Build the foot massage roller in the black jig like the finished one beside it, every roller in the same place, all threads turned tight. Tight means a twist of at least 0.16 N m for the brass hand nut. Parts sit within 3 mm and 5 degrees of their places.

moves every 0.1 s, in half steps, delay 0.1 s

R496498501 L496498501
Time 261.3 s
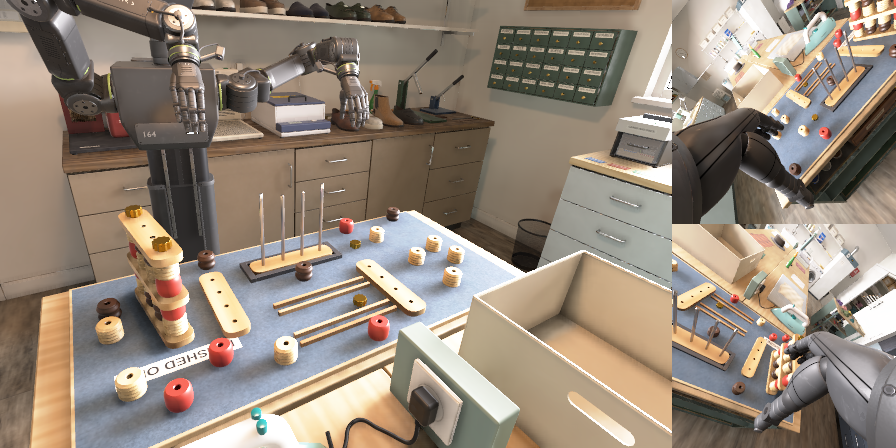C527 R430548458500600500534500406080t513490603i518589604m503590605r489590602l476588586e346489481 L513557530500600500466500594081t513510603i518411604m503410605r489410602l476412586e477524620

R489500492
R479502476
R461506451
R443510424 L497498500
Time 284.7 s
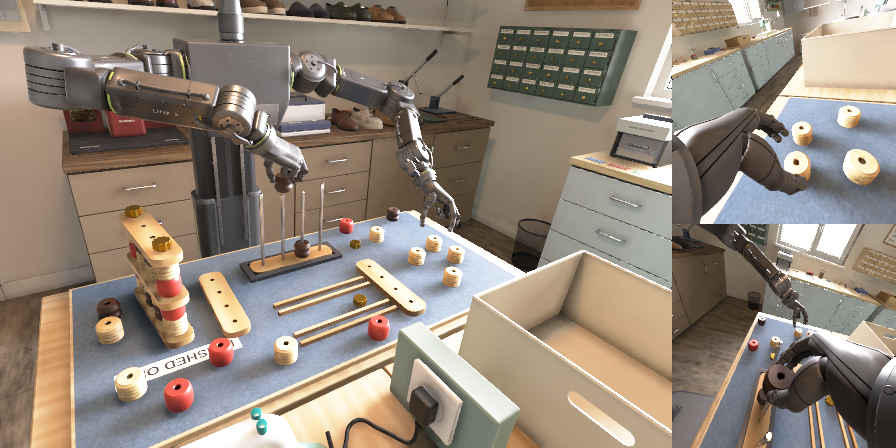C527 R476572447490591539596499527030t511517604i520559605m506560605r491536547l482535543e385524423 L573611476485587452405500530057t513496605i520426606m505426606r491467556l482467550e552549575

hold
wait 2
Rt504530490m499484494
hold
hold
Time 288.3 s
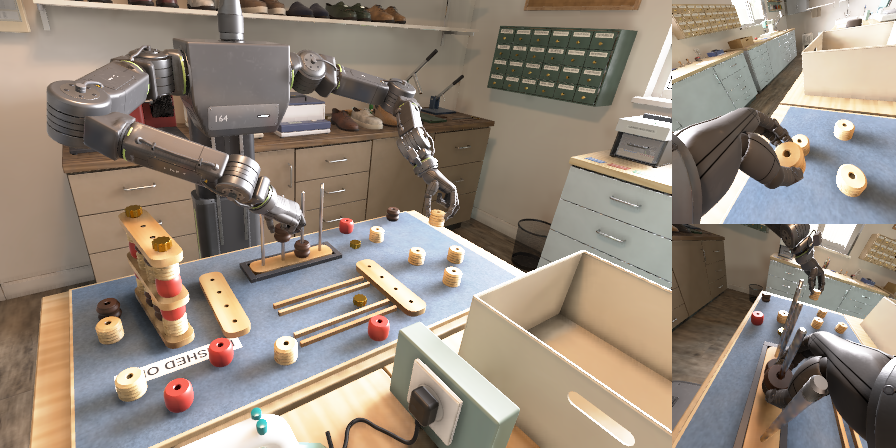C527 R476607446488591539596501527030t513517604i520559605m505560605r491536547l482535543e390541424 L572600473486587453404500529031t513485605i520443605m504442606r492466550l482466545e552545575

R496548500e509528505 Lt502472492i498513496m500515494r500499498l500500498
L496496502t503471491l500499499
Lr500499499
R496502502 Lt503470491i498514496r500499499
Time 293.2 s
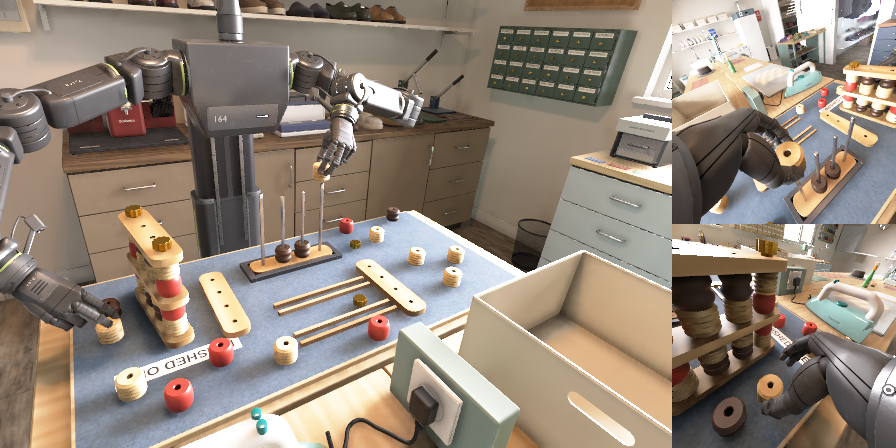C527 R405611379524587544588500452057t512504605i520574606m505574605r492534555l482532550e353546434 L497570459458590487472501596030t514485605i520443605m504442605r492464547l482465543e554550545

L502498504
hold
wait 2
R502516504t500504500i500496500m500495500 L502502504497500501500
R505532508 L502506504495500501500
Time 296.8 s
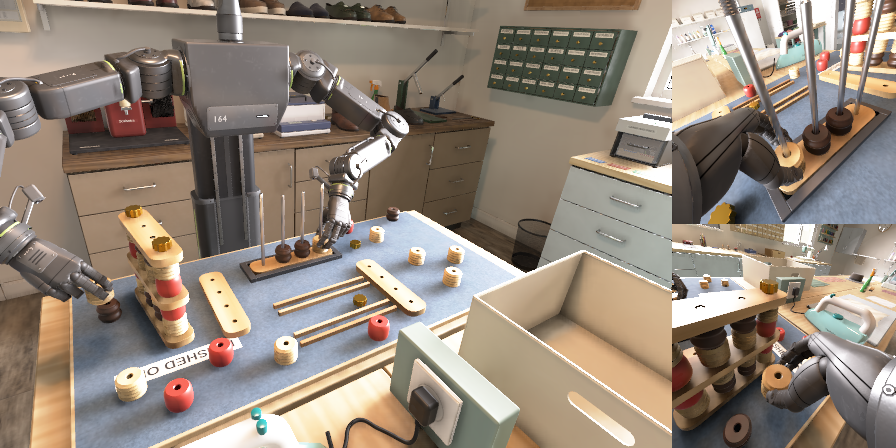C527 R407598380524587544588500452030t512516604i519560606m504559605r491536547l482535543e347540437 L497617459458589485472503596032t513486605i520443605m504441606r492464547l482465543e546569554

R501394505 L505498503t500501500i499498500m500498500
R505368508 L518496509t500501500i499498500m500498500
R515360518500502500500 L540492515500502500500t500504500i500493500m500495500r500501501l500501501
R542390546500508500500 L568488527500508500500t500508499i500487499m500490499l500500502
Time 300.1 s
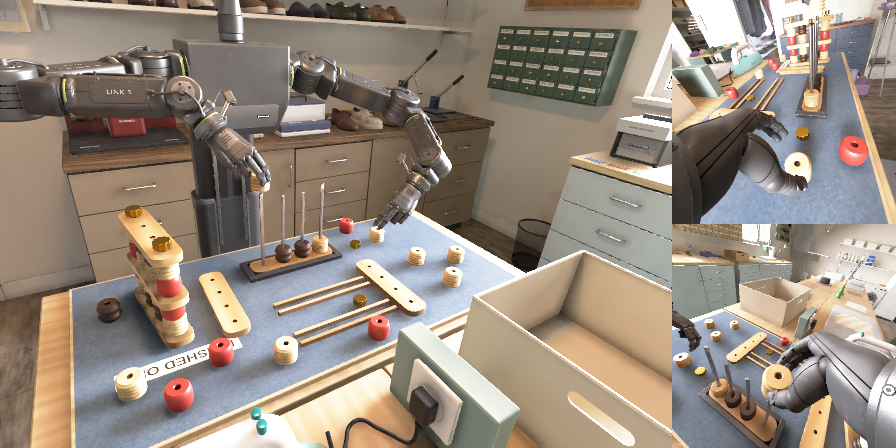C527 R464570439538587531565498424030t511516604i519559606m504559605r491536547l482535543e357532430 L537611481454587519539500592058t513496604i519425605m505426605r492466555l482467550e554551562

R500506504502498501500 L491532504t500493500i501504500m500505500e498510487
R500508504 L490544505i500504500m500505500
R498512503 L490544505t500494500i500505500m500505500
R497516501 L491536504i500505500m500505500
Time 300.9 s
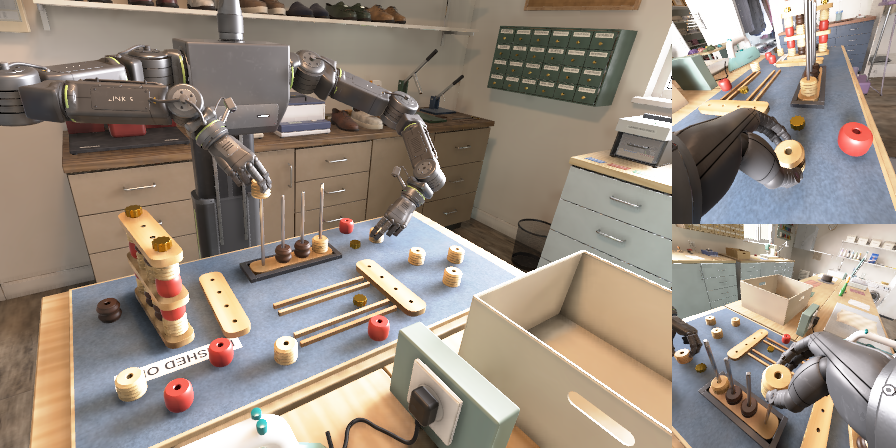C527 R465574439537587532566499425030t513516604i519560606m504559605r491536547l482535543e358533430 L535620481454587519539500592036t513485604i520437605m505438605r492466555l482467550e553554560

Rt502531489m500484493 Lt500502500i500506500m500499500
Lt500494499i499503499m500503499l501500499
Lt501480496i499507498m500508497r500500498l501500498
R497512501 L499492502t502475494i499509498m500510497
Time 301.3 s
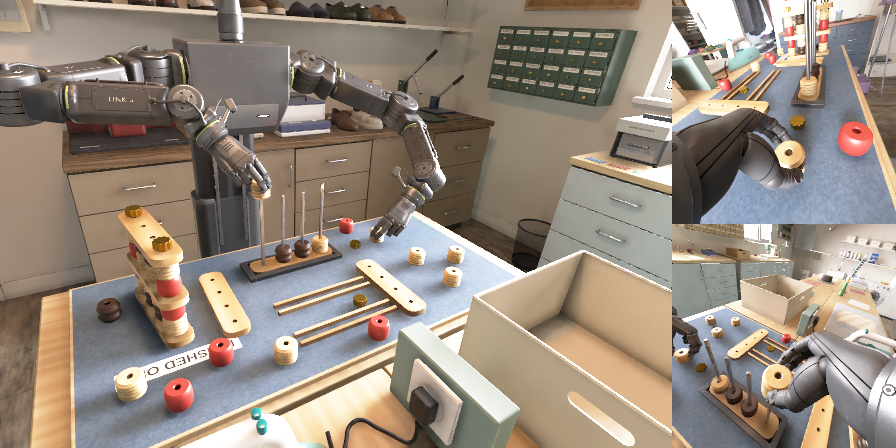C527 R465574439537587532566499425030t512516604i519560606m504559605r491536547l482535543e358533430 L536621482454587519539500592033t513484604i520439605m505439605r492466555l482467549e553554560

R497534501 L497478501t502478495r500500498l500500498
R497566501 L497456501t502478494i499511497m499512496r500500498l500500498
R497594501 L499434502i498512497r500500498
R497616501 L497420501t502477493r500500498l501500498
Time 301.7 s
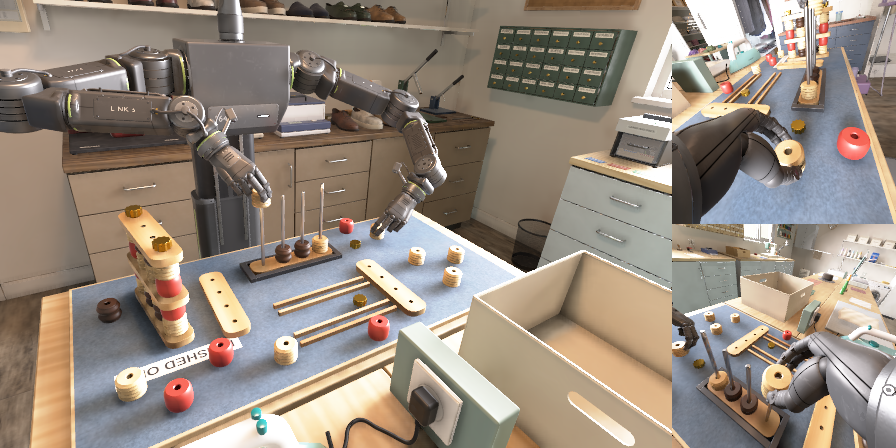C527 R465581439537587532566499425030t511516604i519559606m504559605r491536547l482535543e358536430 L536616482454587519539500592032t513483604i520439605m505439605r492466552l482467547e553553561

R497626501 L499416502t502475493m500513496r500500498
R499628502e515562507 L496424502t502472491i499514496m500514495r500500498l500500498
R496626502e518560509 L499438502t502470489i499515496m500515494r500500498l500500498
R496612502 L497458501r500499498
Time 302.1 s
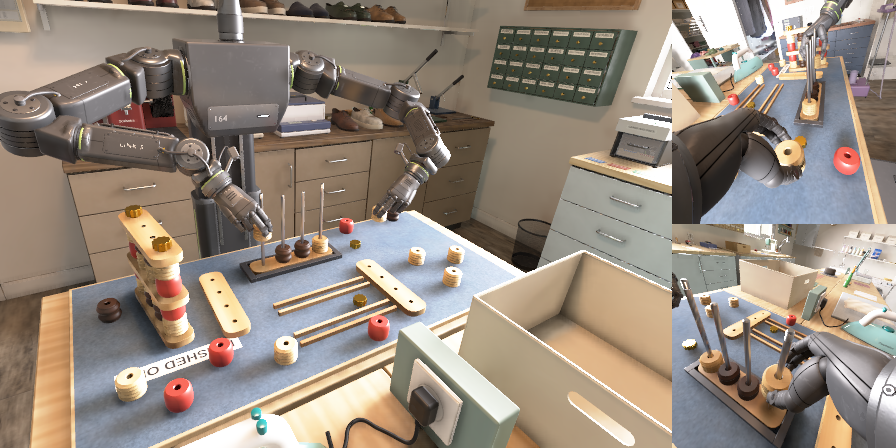C527 R465602439537587532566499425030t511516604i519559606m504559605r491536547l482535543e359546431 L536603482455587519539500592031t513483604i520440605m505439605r492466550l482467545e554548564

R496590502 Ll500499499
R497560501
L498496503
Lr499499499l500499499
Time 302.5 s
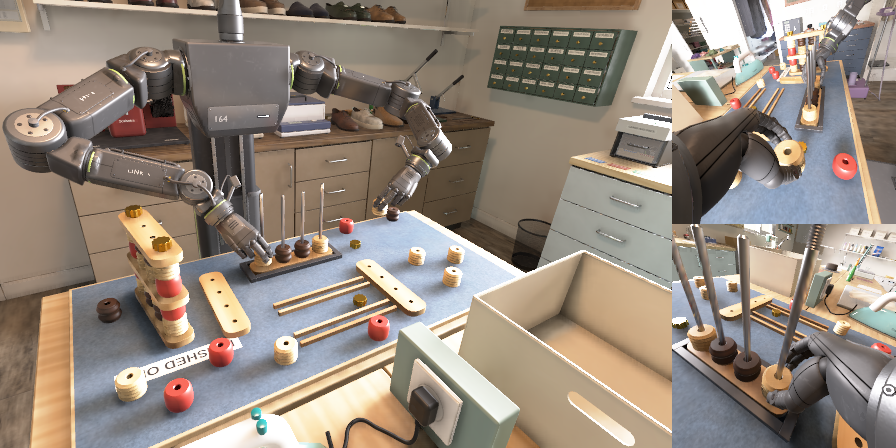C527 R465617439537587532566499425030t511516604i519559606m504559605r491536547l482535543e361555433 L536599482454587519539500592031t513483604i520440605m505439605r492465548l482466544e555546565

hold
hold
Rt505531490i499483495
Rt503524493i499487496m500488495 L497498498500502500500
Rt501509499i499496499m500496499 L487490487
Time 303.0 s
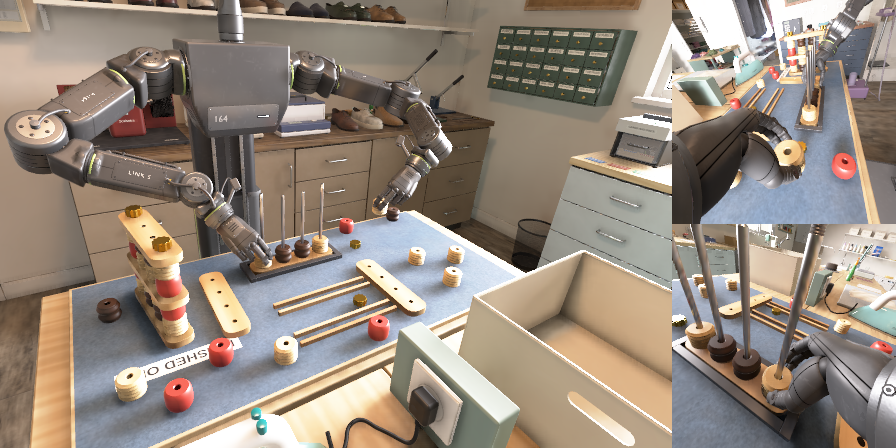C527 R465617439537587532566499425030t512516604i520559606m505559605r491536547l482535543e361555433 L536599482454587519539500592031t513483604i520440605m505439605r491465547l482465543e555546565

R497498501t499500500i499501500m500501500 L476478474500506500500
Rt500499500i499501500m500502500 L459462452498508499500e505498452
R494498499t500499500i500502500m500502500 L445448432499512497500
R484496488t500498500i500502500m500502500 L431436417499516497500
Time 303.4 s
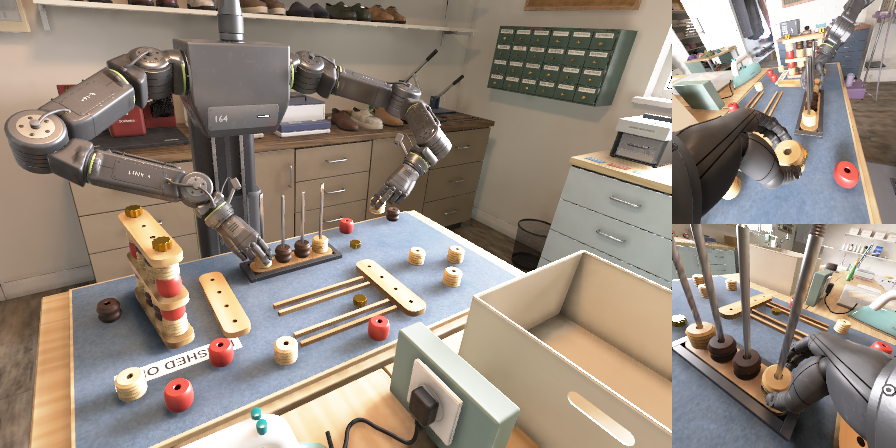C527 R465617439537587532566499425035t511513605i519561606m504561605r491536547l482535543e361555433 L531595476455587521542500591031t513483604i520440605m505439605r491465547l482465543e555546559

R470494473500502500500t500496500i500506500m500505500r500499501l500500501 L421428406499518497500
R462488447499510502500t501492500i500510500m500510500r500500503l500499503 L412426403498518499500
R464482420501520503500t501492500i500511500m500511500r500499504 L405426406498518499500
R493480398501538503500m501508500l501498503e508482491 L393432415498520499500e478486382
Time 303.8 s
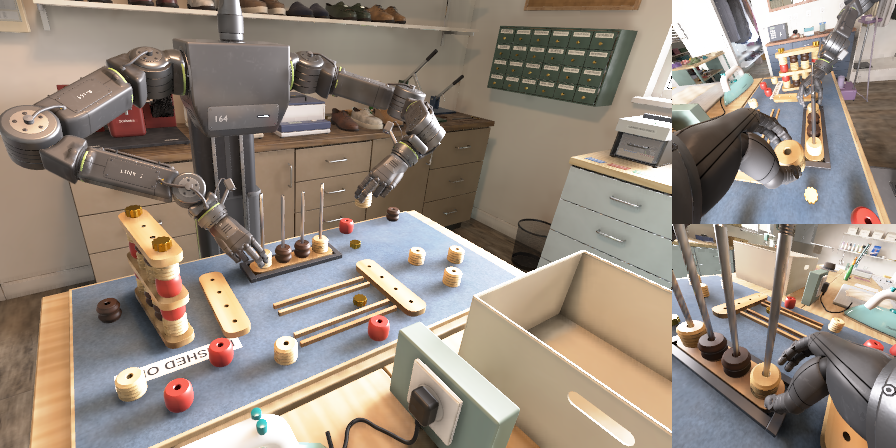C527 R461616435537587531565499424045t511509605i519567606m505567606r491536548l482534544e358553434 L521586463458587525550500586031t513483604i520440605m505439605r491465547l482465543e555547545

R523480383501552505500r500498504l501499503 L382440425497520498500
R549482380501562505500i501500500r500499504l501499502 L370452441497520498500
R555482381501566505500t501500500r500499503 L364464458497520498500
R550484393501568505500l500500501e588518478 L366476478498520499500
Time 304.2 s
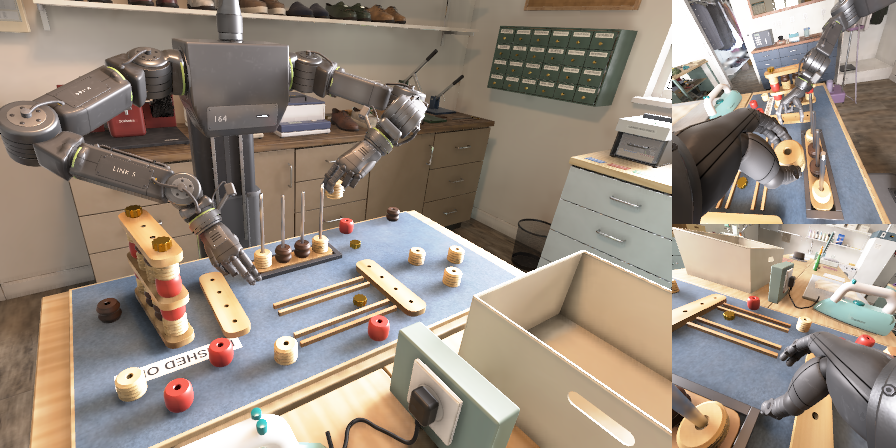C527 R464613413542588520539502408058t512504605i520574606m505574606r491534554l482532548e365552431 L499575448463588529561500579031t513483604i520440605m505439605r491465547l482465543e549544522

R539486404501570505500r500500501l500500501e586514481 L376486493498518499500
R526488418504570505500e581512486 L401494501498512499500
R516490430504570505500l500500501e576512490 L429498506498508499500
R506492443504568505500 L459498506
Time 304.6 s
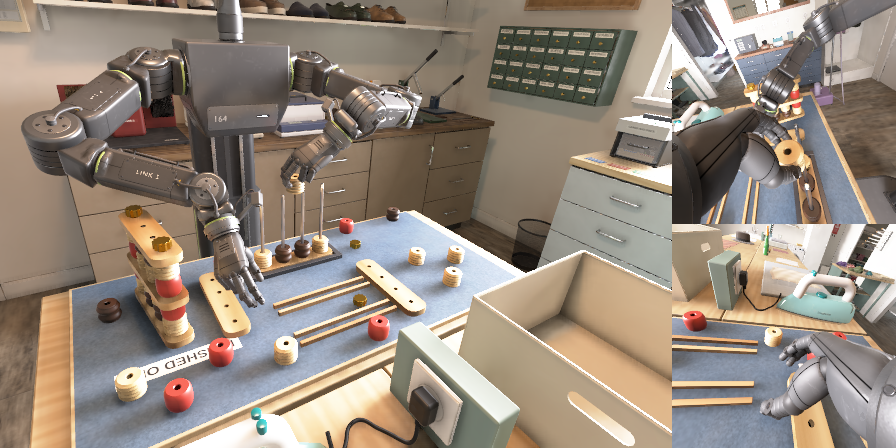C527 R470611398545589507505505400057t513504605i520574606m505574606r491534555l482532549e375554428 L481573446467589532568499573031t513483604i520440605m505439605r491465547l482465543e545544514

R497494454502568504500
R489498463505568503500e557508499
R483500471505568503500e557492495
R480500474506568501500e560470489
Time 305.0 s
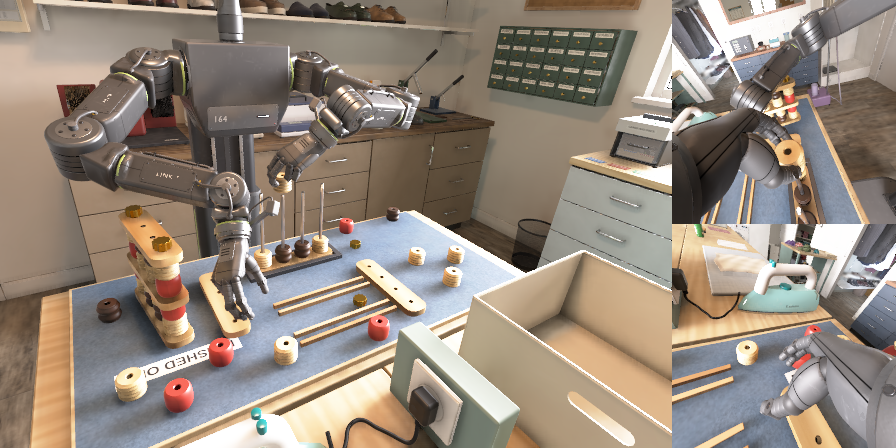C527 R469610388542590491462509408057t513504605i520574606m505574606r491534555l482532550e387555427 L476572446467589532569499572031t513483604i520440605m505439605r491465547l482465543e544544512

R478500475506568501500e566442484 L499500502
R476498474504568500500e570424484
R477498472504568500500e576424490
R475496471504568500500e578434498
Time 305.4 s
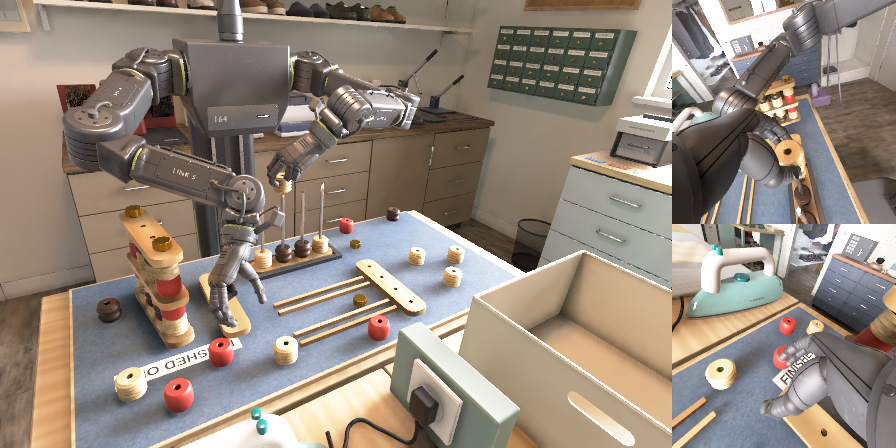C527 R466611383536591479430512430057t513504605i520574606m505574606r491534555l482532550e398544425 L476573446467589532569500572031t513483604i520440605m505439605r491465547l482465543e544544512

R475496471507568500500e576448506
R475496471505568499500e573466511
R477498472505566499500e571476517
R479498476504562498500e568486520
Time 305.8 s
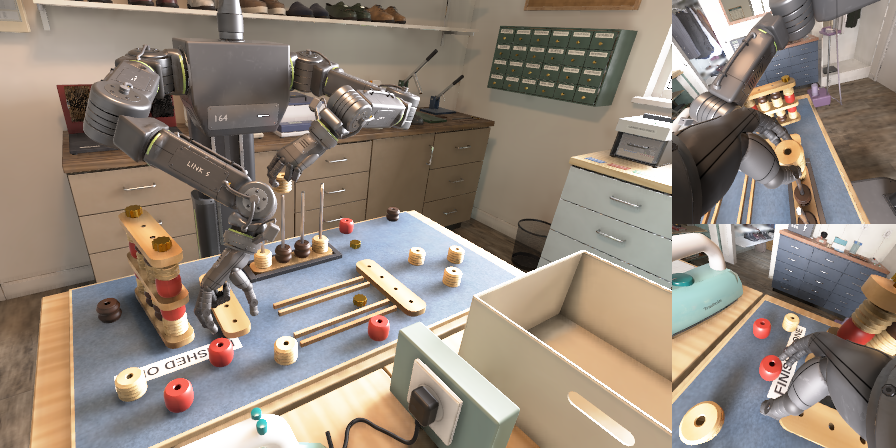C527 R461611377527592470408515463057t513504605i520574606m505574606r491534555l482532550e410537426 L476573446467589532569500572031t513483604i520440605m505439605r491465547l482465543e544544512

R481496477505554496500e564496517
R484496484502542497500e551500516
R488496488502530497500e541504513
R493498496501518498500
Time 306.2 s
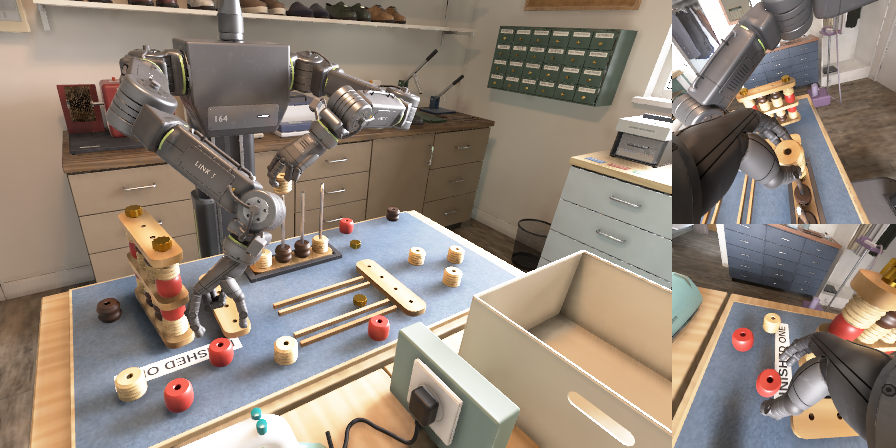C527 R458611373518592465402517492057t513504605i520574606m505574606r491534555l482532550e418535428 L476573446467589532569500572031t513483604i520440605m505439605r491465547l482465543e544544512

R496498500
hold
hold
hold
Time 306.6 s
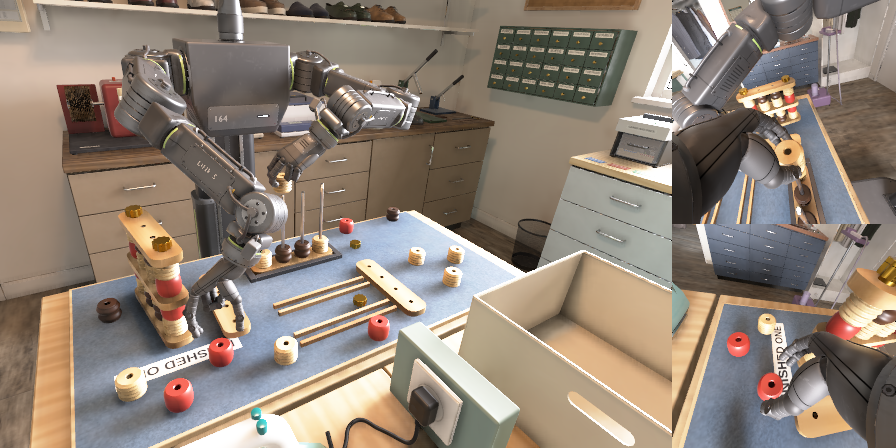C527 R458611372517592465402517498057t513504605i520574606m505574606r491534555l482532550e419536429 L476573446467589532569500572031t513483604i520440605m505439605r491465547l482465543e544544512

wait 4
R500498504
hold
hold
R499514502t500505500i500497500m500495500 L498506503
R498530499 L498514503
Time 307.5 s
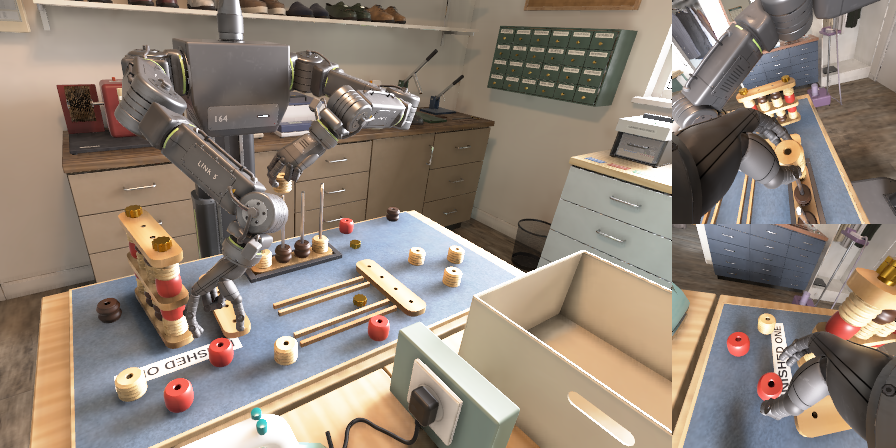C527 R458611372517592465402517498057t513504605i520574606m505574606r491534555l482532550e419536429 L476573446467589532569500572031t513483604i520440605m505439605r491465547l482465543e544544512

R499542497i500497500m500495500 L499520502
R499542497t500504500i500496500m500495500 L499520502
R499534497t500504500m500495500 L499514502
R500524500t500504500i500496500m500494500
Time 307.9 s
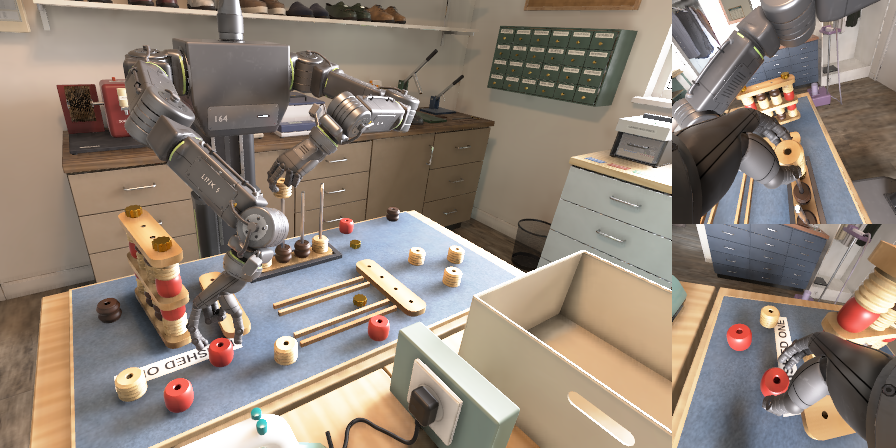C527 R458618371517592465402517498045t513510605i520569606m505567606r491534555l482532550e422541431 L476576446467589532569500572031t513483604i520440605m505439605r491465547l482465543e543546513

Rt500504500i500495500m500494500
Rt500504500i500494500m500494500
Rt499500500i500494500m500499500
Ri500493500
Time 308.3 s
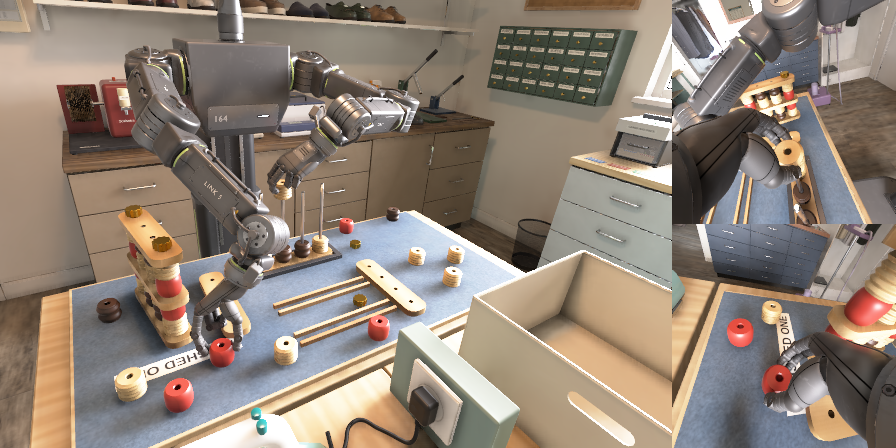C527 R458621371517592465402517498036t513513605i520562606m505562606r491534555l482532550e423544432 L476576446467589532569500572031t513483604i520440605m505439605r491465547l482465543e543546513

Ri500493500
Ri500498499m500498499
R498490503t501511498i499496498m500495498r500500499l500501499 L499512502
R497476505t502517497i499494498m500492498r500500497l501500498 L498534503
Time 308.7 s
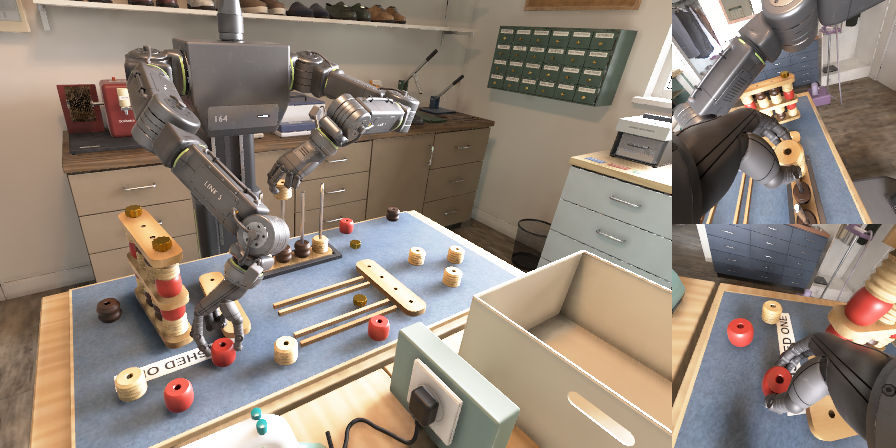C527 R458620371517592465402517498034t512512604i520558605m505560605r491534555l482533550e423544432 L476577446467589532569500572031t513483604i520440605m505439605r491465547l482465543e543546513

R498456503t502518497i499492498l501500498 L498564503e493528503
R496434502t502519496i498490498m499491497r500500498l501501498 L499594502e490540505
R496422502t502521495i498489497m499489496r500500498l501500498e489438487 L499612502500500500500e485550505
R498416503r500500498l500500498e495428492 L499620502e481556505
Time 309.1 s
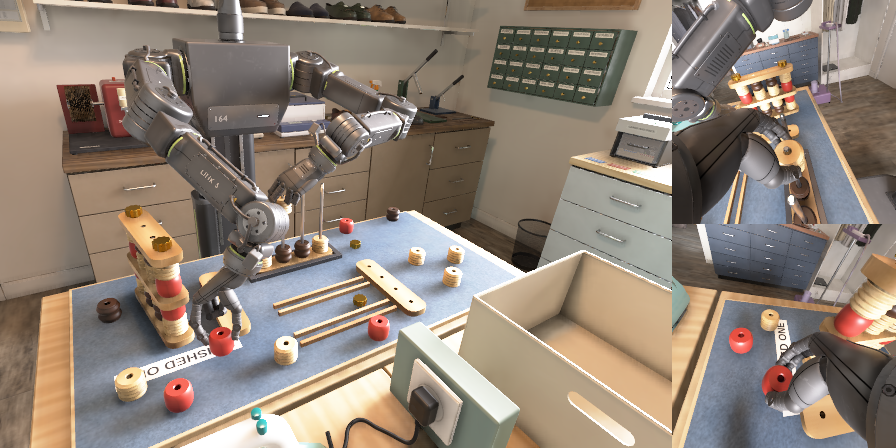C527 R458611371517592465402518498031t513515604i520558605m505560605r492534552l483533547e420537429 L476591446467589532569500572031t513483604i520440605m505439605r491465547l482465543e542552514

R497422505t502522495i499488497m500489496r500500498l500500498e499434497 L500610504e479554504
R497436505t502525493i499487496m500487495r500500498l500500498e502450501 L500586504e482542503
R495458504t502522494i498488497m500489496r500500498e503470502 L498558503e487526502
R496476502t502521495i498489497m500490497r500501498l500501498 L499530502
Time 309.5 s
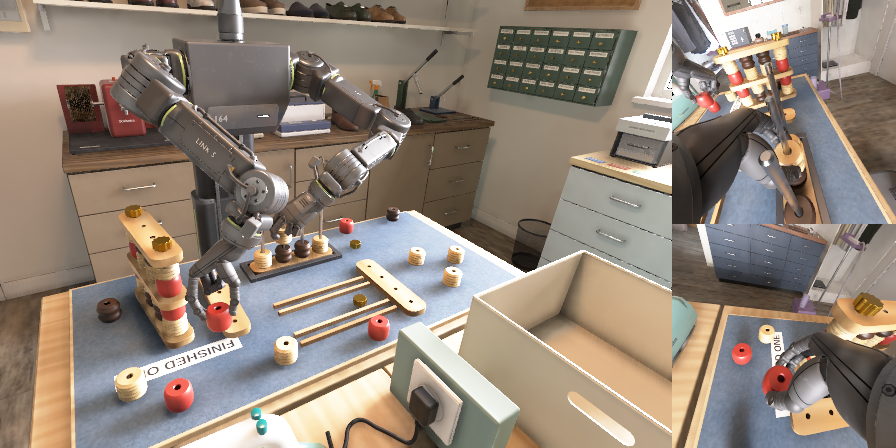C527 R458601371517592465402517498031t513515604i521558605m505560605r492534550l482533545e419527429 L476606447467588533569500572031t512483604i521440605m505439605r491465547l482465543e540559514

Rr500501498
hold
hold
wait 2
Lt502477493i498512497m500512496
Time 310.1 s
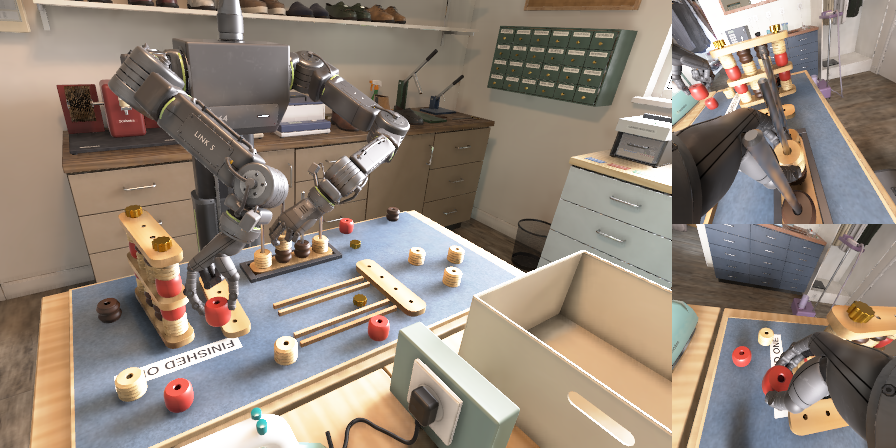C527 R458599371517592465402517498031t513515604i520558605m505560605r492535548l482534543e419525429 L476608446467589532569500572031t512483604i521440605m505439605r491465547l482465543e539560514

L500498500t501492499i499504499m500504499
Lt500501500i500499500m500499500
L503498499t500501500i500499500m500499500
L511496490t500501500i500498500m500498500
L527492479t500501500i500498500m500498500
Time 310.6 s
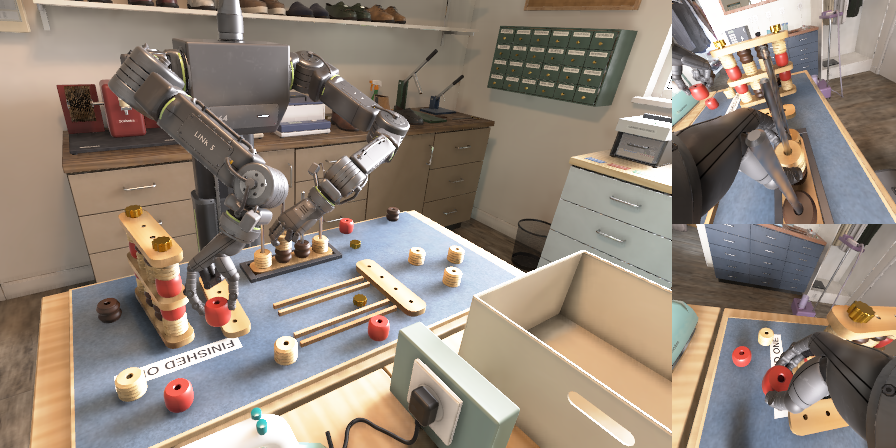C527 R458599371517592465402517498031t513515604i520558605m505560605r492535548l482534543e419525429 L476608446467589532569500572035t513485604i521438605m505437605r491465547l482465543e539560514

L554488469t500505500i500495500m500495500r500500501l500501501
L581486469502498501500t500510500i500490500m500490500r500501504l500501503
L607488497502496501500i500491500m500491500r500501503
L623490532501492503500r500501506l501501504
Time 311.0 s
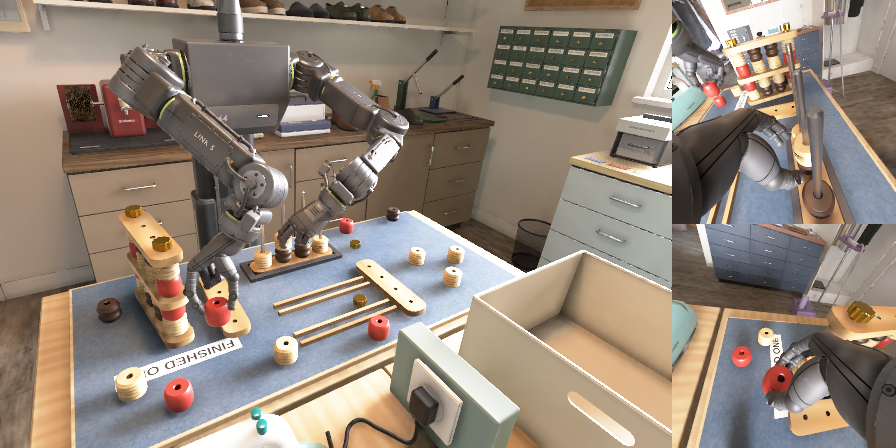C527 R458599371517592465402517498031t513515604i520558605m505560605r492535548l482534543e419525429 L486606441467588533569499572050t513492604i521430605m505430605r491465550l482466545e539559514

L625494568499490502500e552488580
L614500594501490503500i499499500l501501503e554486600
L592506616502490501500
L571512631502490501500r500500501
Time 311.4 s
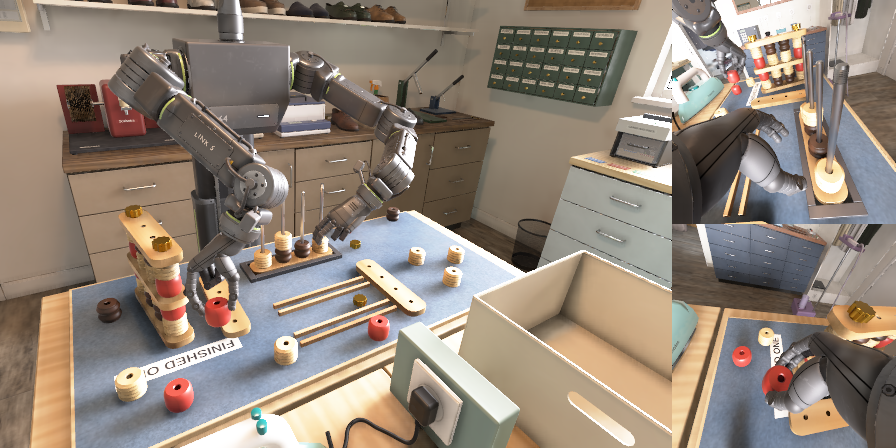C527 R458599371517592465402517498031t513515604i520558605m505560605r492535548l482534543e419525429 L506606452463588531565501576057t513496604i520426605m505426605r491466555l482467549e548557530

L548516641503490502500l500500501
L533518643503492502500
L521518636503492502500
L514516625503494502500
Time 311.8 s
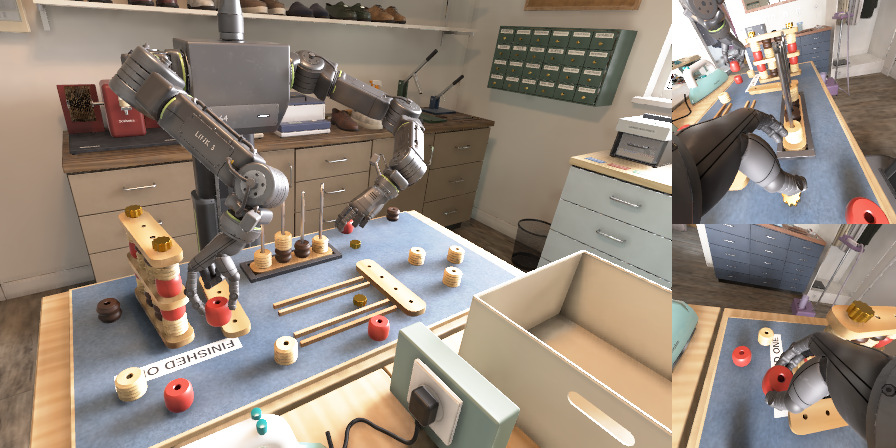C527 R458599371517592465402517498031t513515604i520558605m505560605r492535548l482534543e419525429 L515609475461587529560500580057t513496604i520426605m505426605r491466555l482467550e553554554

L507512597502494501500
L504508570502496501500
R497500501 L501504540
hold
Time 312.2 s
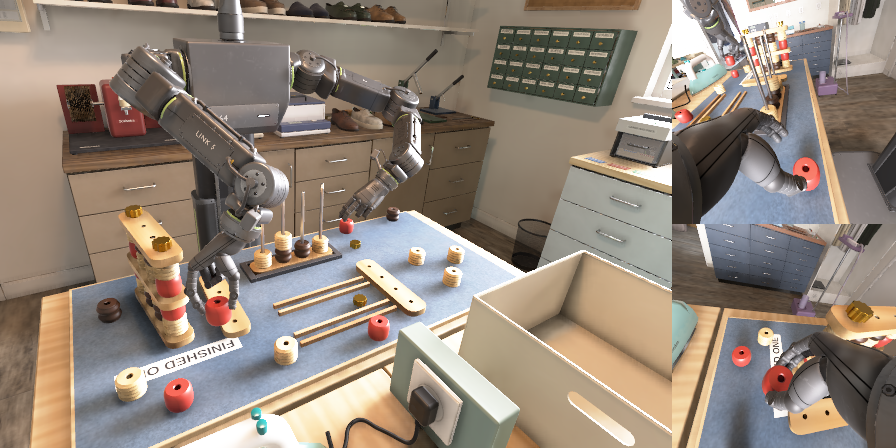C527 R458599372517592465402517498031t513515604i520558605m505560605r492535548l482534543e419525429 L517611490460587528557500582057t513496604i520426605m505426605r491466555l482467550e553550567

Rt501521495i499489497m499489496r500501499l500501500
L496500502
hold
hold
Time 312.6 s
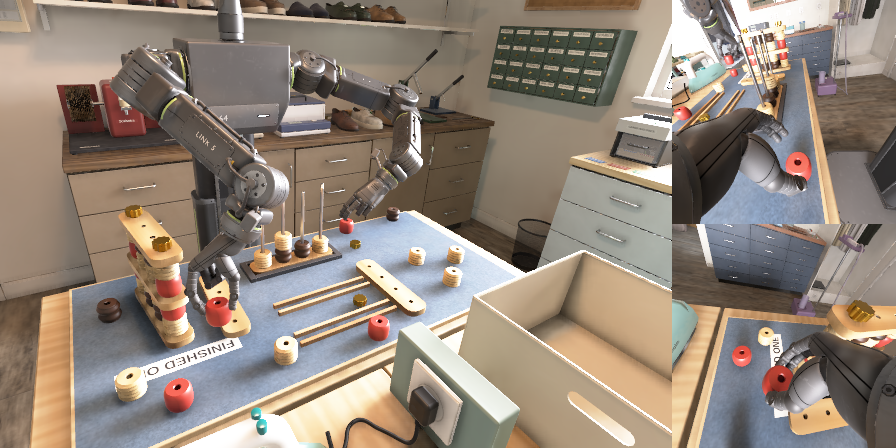C527 R458599371517592465402517498031t512515604i521558605m505560605r492535547l482535543e419525429 L517611492459587529557500582057t513496604i520426605m505426605r491466555l482467550e553550567

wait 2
L495516501t500494500i500505500m500505500
L491532504
L489544507t500494500i500505500m500505500e497516489
L489544507t500495500i500505500m500505500e497514489
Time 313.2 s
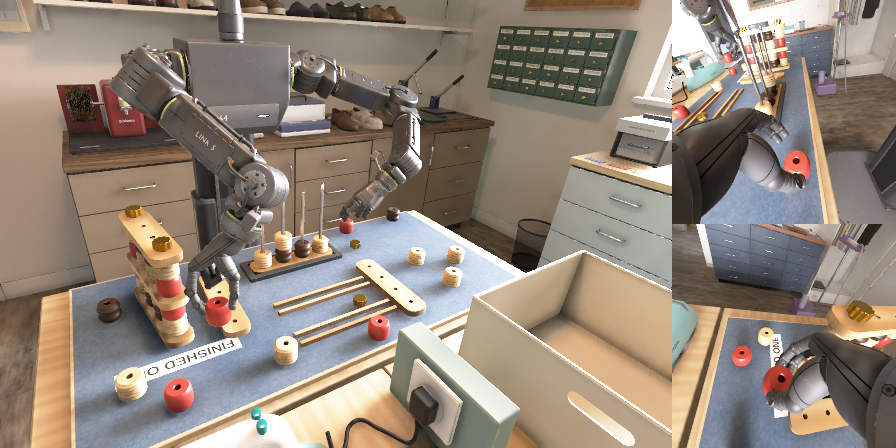C527 R458599371517592465402517498031t512515604i521558605m505560605r492535547l482535543e419525429 L516614492459587529557500582048t513491604i520430605m505431605r491466555l482467550e553551566

L490534505t500496500i500505500m500505500
L493522503t500496500i500505500m500505500
L493512503t500496500i500505500m500505500
Lt500496500i500505500m500505500
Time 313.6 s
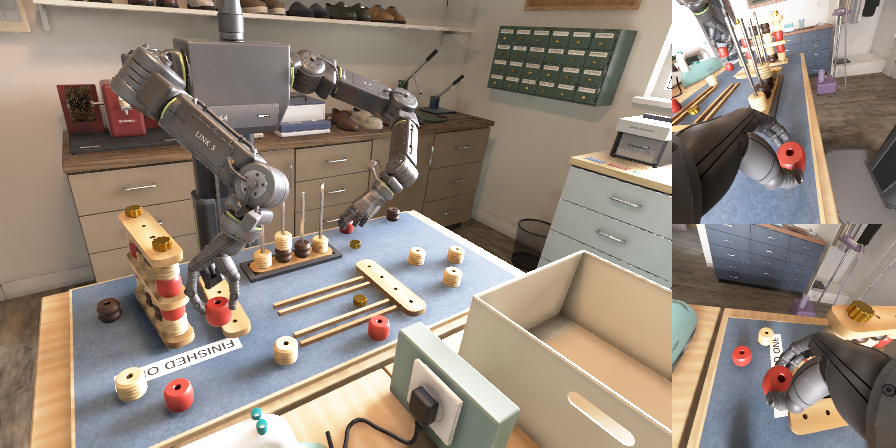C527 R458599371517592465402517498031t512515604i521558605m505560605r492535547l482535543e419525429 L515620493459587529557500582037t513486604i520436605m505437605r491466555l482467550e553553565

Lt500499500i500505500m500502500
Lt500494499i500502499m500502499
Lt501482496i499507498m500507497r500500498l500500498
L499496502t502471492i499512497m500512496l501500498
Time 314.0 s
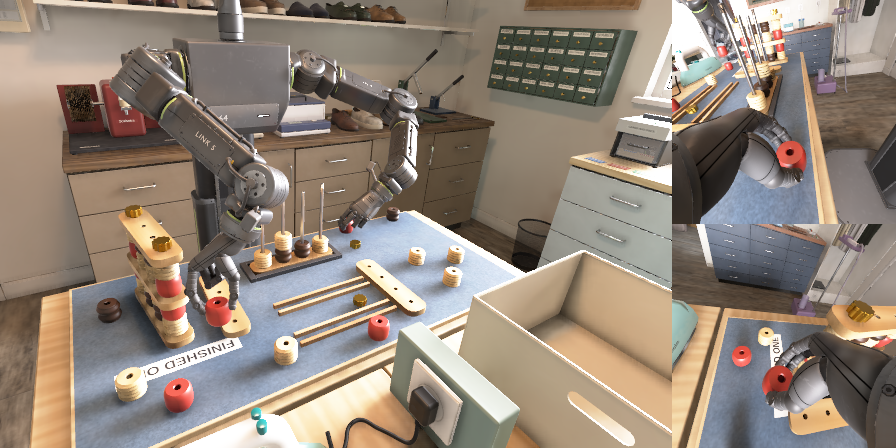C527 R458599371517592465402517498031t512515604i521558605m505560605r492535547l482535543e419525429 L515621493459587529557500582034t513486604i520439605m505439605r491466555l482467550e553553566

L497480501t503470490i499515496m500514495r500500497l501500498
L498456499t503470490i498516496m500515495l501500498
L494424494i498517496r500500498
L490396485r500500498l500500498
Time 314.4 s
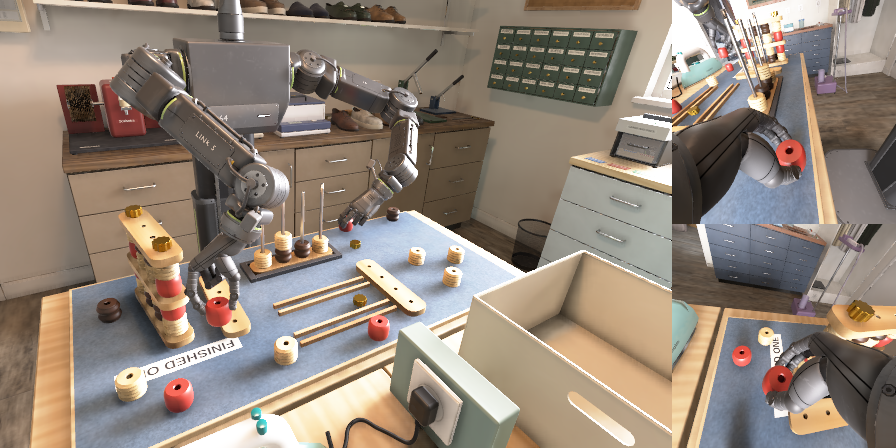C527 R458599371517592465402517498031t512515604i521558605m505560605r492535547l482535543e419525429 L515616493459587529557500582031t513483604i520439605m505439605r492466552l483467547e553550567

L480376467498500499500r500500498l500500498
L470366449498500496500
L463364438496498495500t504470489r500500498l500499498
L458364430496498495500e512478437
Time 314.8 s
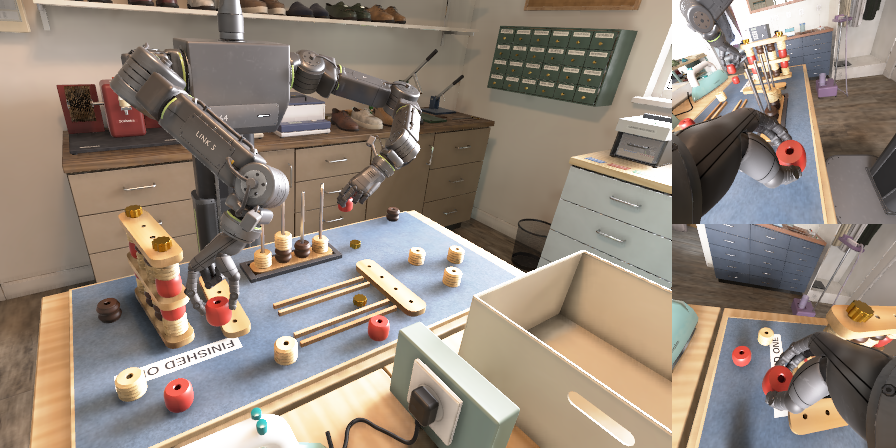C527 R458599371517592465402517498031t512515604i521558605m505560605r492535547l482535543e419525429 L512596487461588528557500582031t512483604i521439605m506440605r492466550l482467545e555546564

L456370422496498495500e510478417
L451380415496500495500r500499498l500499499e506482401
L449404411496498495500e499486390
L447432410e491490390
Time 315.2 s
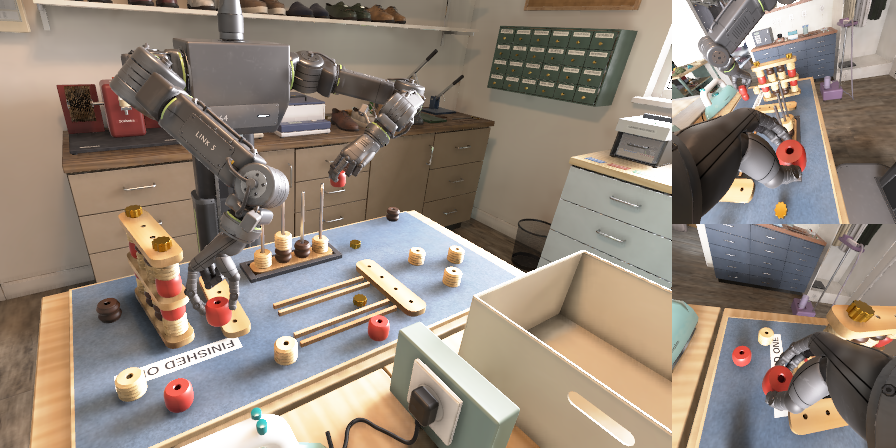C527 R458599371517592465402517498031t512515604i521558605m505560605r492535547l482535543e419525429 L505575473463590525557500582031t513483604i521439605m506440605r492466548l482466543e556543549

L454464421498498496500
L463488441
L477500465i497517495r500499499l500499500
hold
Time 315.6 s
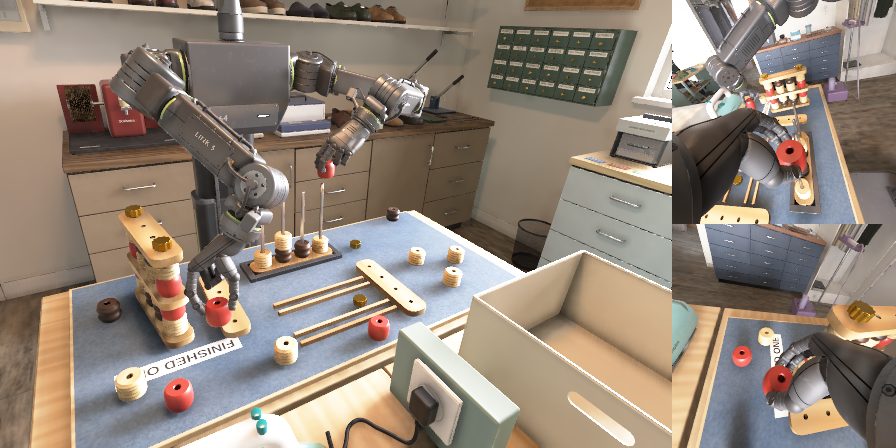C527 R458599371517592465402517498031t512515604i521558605m505560605r492535547l482535543e419525429 L499569461465590525556499583031t513482604i521439605m506440605r492465547l482465543e555542537

hold
hold
hold
hold
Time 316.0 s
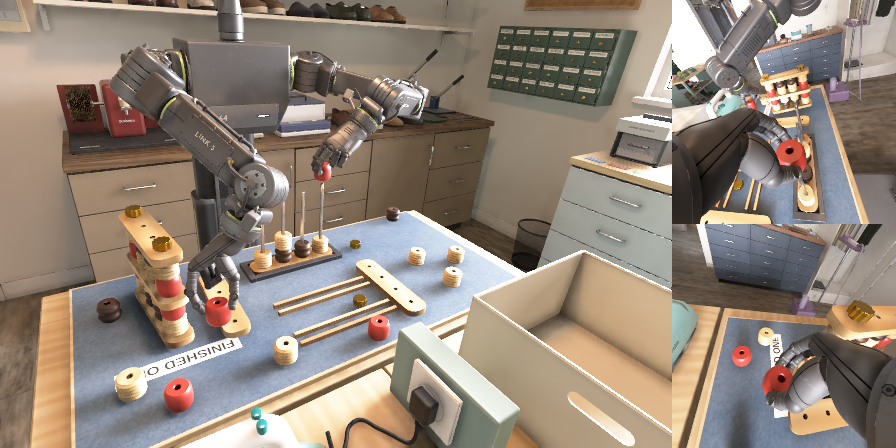C527 R458599371517592465402517498031t512515604i521558605m505560605r492535547l482535543e419525429 L497569459465590524556500583031t513483604i520439605m506440605r492465547l482465543e554542535

hold
L502504501502500504500
L502508501507500509500
L502512501507500509500
L499512502
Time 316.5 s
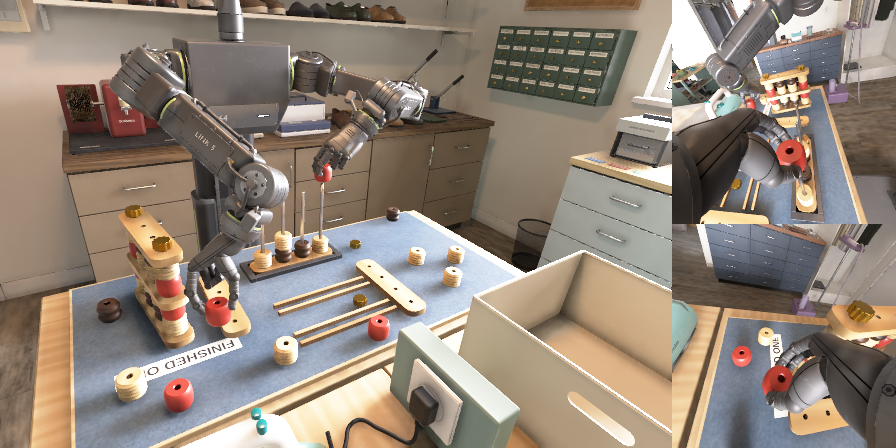C527 R458599371517592465402517498031t512515604i521558605m505560605r492535547l482535543e419525429 L498570459462589526556500583031t513483604i520439605m506440605r492465547l482465543e554543535

L499516502
L497518501
hold
hold
